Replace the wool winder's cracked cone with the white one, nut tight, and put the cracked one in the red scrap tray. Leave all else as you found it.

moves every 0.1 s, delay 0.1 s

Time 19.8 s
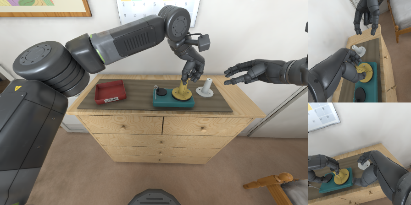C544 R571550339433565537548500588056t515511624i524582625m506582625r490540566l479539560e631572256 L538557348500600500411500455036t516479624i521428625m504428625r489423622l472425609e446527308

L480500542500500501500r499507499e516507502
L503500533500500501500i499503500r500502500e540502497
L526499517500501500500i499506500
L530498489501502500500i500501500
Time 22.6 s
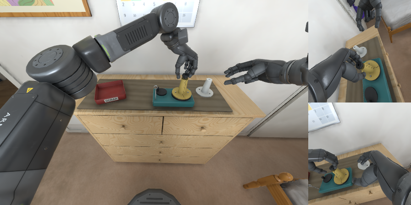C544 R571550339433565537548500588056t515511624i524582625m506582625r490540566l479539560e630572256 L533557359500600500404500471040t515479625i522422626m504425626r487426622l472425609e450529308

L516498490i499506500
L513498482i499503500
L505498486i500501500
L500499493i500499500
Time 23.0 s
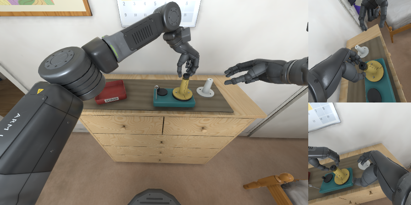C544 R571550339433565537548500588056t515511624i524582625m506582625r490540566l479539560e630572256 L537557358500600500404500471036t515479625i521429626m504428625r487427622l472425609e454529307

hold
hold
hold
Lt500495500i500505500m500505500r500505500l500504500
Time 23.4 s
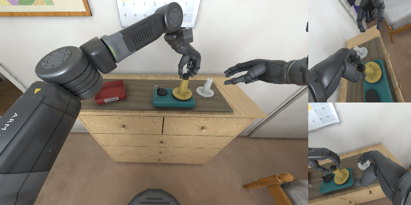C544 R571550339433565537548500588056t515511624i524582625m506582625r490540566l479539560e630572256 L537557357500600500404500470036t515479625i521428626m504428625r487427622l472425609e454529307

Lt500494500i500506500
Li500506500m500505500r500506500l500505500
Lt500495500i500506500m500505500r500506500l500505500
Lt500495500i500506500m500505500r500506500l500505500
